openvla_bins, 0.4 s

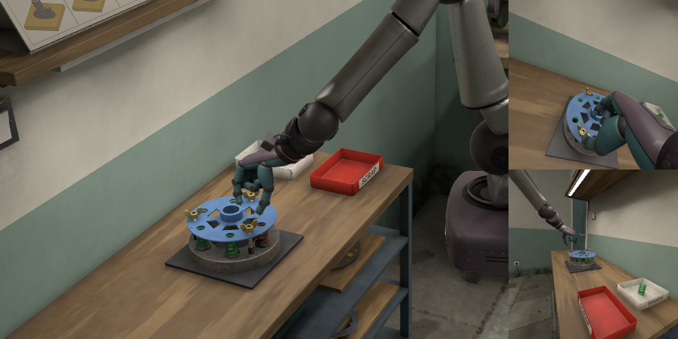R -9 68 1707, -17 93 31, -73 -33 59, 24, tips 15 20 124, 15 74 125, 6 44 74, -10 40 66, -21 39 59. Camera 1815, -8 -89 -44

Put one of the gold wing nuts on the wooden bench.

127 138 133 120 146 132 78 128 128 128 128 128 128 128 128 128 129 128 128 128 128 128
